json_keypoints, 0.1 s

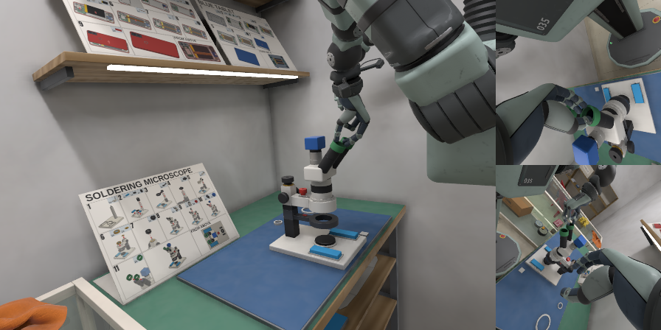R 396 -244 413, -1 0 -100, 9 100 0, 38, tips 13 14 105, 20 64 105, 5 64 105, -8 34 55. L 317 6 335, 57 2 -82, 57 71 41, 15, tips 13 -26 105, 20 -53 106, 5 -53 105, -8 -34 55. Base. Camera 41 677 420, 65 -74 -18, -76 -65 -11
{"right": {"points": [397.3, -243.4, 533.1, 393.9, -272.6, 413.2, 399.0, -214.7, 413.1], "thumb": [12.8, 13.7, 104.6], "index": [19.7, 64.3, 105.1], "middle": [5.3, 64.4, 105.4], "ring": [-8.3, 34.0, 55.4]}, "left": {"points": [249.3, 4.6, 434.2, 327.4, 18.8, 342.5, 307.5, -5.9, 328.3], "thumb": [13.0, -25.7, 104.6], "index": [20.1, -53.3, 105.6], "middle": [5.0, -52.8, 105.0], "ring": [-8.4, -33.8, 55.4]}, "base": [0.0, 0.0, 0.000]}

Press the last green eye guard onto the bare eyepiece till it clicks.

{"right": {"points": [396.9, -243.4, 533.3, 393.4, -272.5, 413.3, 398.5, -214.7, 413.2], "thumb": [12.7, 12.9, 104.6], "index": [19.8, 64.2, 105.1], "middle": [5.3, 64.4, 105.3], "ring": [-8.3, 34.1, 55.2]}, "left": {"points": [253.2, 5.2, 428.0, 331.3, 19.6, 336.3, 311.5, -5.1, 322.2], "thumb": [12.2, -25.1, 103.9], "index": [20.1, -53.3, 105.7], "middle": [5.0, -53.0, 105.0], "ring": [-8.4, -34.1, 55.4]}}
